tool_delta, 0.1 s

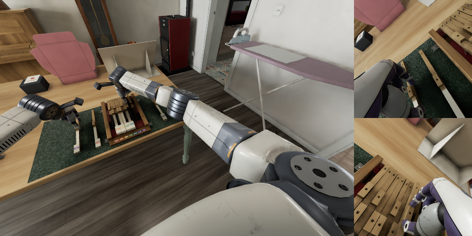R -315 463 593, 0 100 0, -48 0 88, 17, tips 15 24 124, 15 66 125, 7 45 62, -10 43 56, -21 42 55. L -494 466 412, -1 100 1, 48 2 -88, 28, tips 15 -17 124, 15 -76 125, 6 -43 74, -10 -40 66, -22 -39 59. Base. Camera 1300, 0 72 69, 100 0 0

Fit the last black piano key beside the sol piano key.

R500500510500500500485t501511498i502489498m500500500r500499499l500500500 L500500500500500500499t500500500i500500500m500500500r500500500l501500499 B500500500
